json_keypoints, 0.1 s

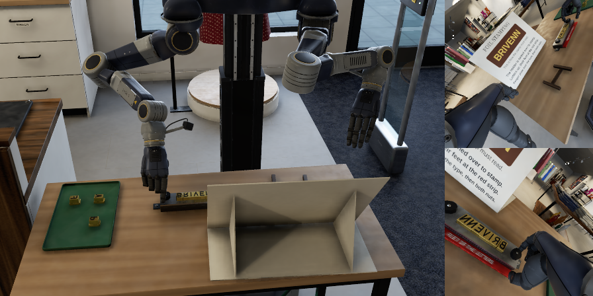R 405 -290 45, -1 0 -100, 100 3 -1, 28, tips 15 19 125, 14 81 126, 7 43 74, -10 40 66, -21 39 60. L 319 300 162, 0 0 -100, -86 50 0, 96, tips 15 12 123, 21 -106 124, 4 -106 125, -13 -107 122, -28 -104 102. Base. Camera 1561 -200 927, -84 6 -54, 8 100 -1
{"right": {"points": [405.6, -290.0, 164.9, 381.1, -290.9, 45.0, 428.9, -289.3, 44.7], "thumb": [14.6, 19.1, 124.8], "index": [14.4, 80.9, 125.7], "middle": [6.7, 43.1, 73.8], "ring": [-9.9, 40.4, 65.7], "little": [-21.1, 39.5, 59.5]}, "left": {"points": [318.8, 300.4, 282.4, 268.8, 329.4, 162.3, 369.1, 271.1, 162.4], "thumb": [15.1, 12.0, 123.1], "index": [21.1, -105.7, 124.2], "middle": [4.0, -106.2, 125.3], "ring": [-12.5, -106.9, 121.5], "little": [-28.1, -104.4, 102.2]}, "base": [0.0, 0.0, 0.000]}

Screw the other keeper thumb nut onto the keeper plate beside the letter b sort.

{"right": {"points": [395.0, -298.5, 165.1, 371.2, -299.3, 45.2, 417.7, -297.8, 45.0], "thumb": [15.0, 19.8, 124.6], "index": [14.4, 76.9, 125.7], "middle": [6.6, 43.1, 73.9], "ring": [-9.9, 40.4, 65.6], "little": [-20.8, 39.5, 59.7]}, "left": {"points": [318.0, 300.1, 282.6, 268.0, 329.1, 162.5, 368.3, 270.8, 162.8]}, "base": [0.0, -0.1, 0.000]}
